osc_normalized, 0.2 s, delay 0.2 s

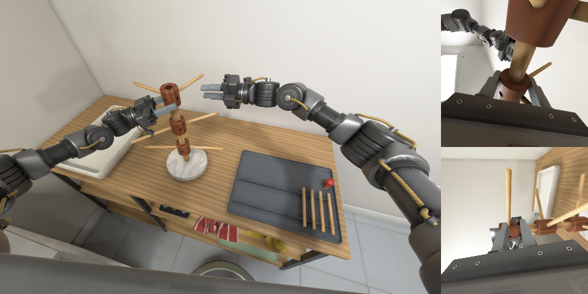R 656 105 385, 19 97 -13, 18 -17 -97, 24. L 608 214 374, 31 -91 28, 94 33 1, 57. Base. Camera 125 5 727, 64 6 -77, 9 -100 0

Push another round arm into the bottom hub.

[-0.095, -0.219, -0.091, -0.190, -0.261, 0.186, 0.57, 0.000, 0.000, 0.000, 0.000, 0.000, 0.000, 0.14, 0.000, 0.000, 0.000]
